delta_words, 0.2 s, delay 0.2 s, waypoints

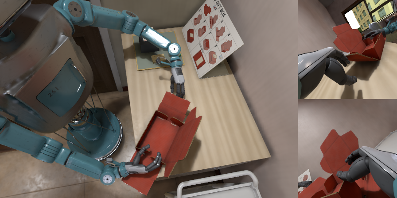R 20 806 143, 60 -3 80, 77 -23 -59, 42, tips 25 23 124, 21 80 125, 6 80 125. L 143 810 441, -7 87 -48, -35 43 83, 47, tips 15 -16 125, 21 -78 125, 4 -78 126. Base. Camera 1704, 0 89 45, 100 -1 0

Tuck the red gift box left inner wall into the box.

R left 4 down 11 away 1 tipleft 1 open 9t490491500i500500500m498499500 L right 4 up 21 near 22 tipaway 6 cw 8 tipright 12 close 1t500500500i500500500m500499500 B500500500
